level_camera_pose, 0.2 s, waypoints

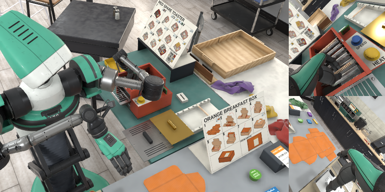R -60 944 669, 0 100 0, 82 0 -57, 96, tips 15 -12 123, 21 106 124, 4 106 125, -13 107 122, -28 104 102. L -26 1186 1377, -18 98 -10, -84 -20 -51, 9, tips 15 -35 125, 23 -59 125, 7 -58 126, -10 -43 56, -22 -42 51. Base. Camera 1320, 3 68 73, 100 -4 0
R485736417500600500582500443096t500500500i500500500m500500500r500500500l500500500 L493797594482598490416480449009t500500500i500500500m500500500r500500500l500500500 B500500500

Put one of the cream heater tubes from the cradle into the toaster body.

L493797594482598490416480449014t500504500i500496500m500496500r500501500
